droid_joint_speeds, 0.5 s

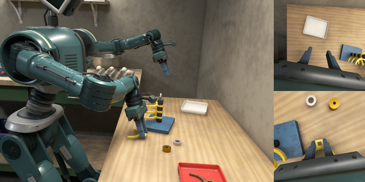R joints 78 25 -97 113 -123 86 99, 425 -55 20, 32 -4 -95, -15 -99 0, 25. L joints 74 71 -59 112 -102 85 31, 487 340 194, 43 -6 -90, -12 -99 0, 48. Torso joints 391. Base. Camera 539 -948 441, -16 95 -27, 98 17 4

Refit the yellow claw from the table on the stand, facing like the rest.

[0.36, -0.06, 0.30, 0.03, 0.48, 0.28, -0.06, 1.00, 0.01, -0.01, 0.01, -0.01, 0.01, 0.02, 0.00, 0.56, -0.006, 0.000, 0.000, 0.000]
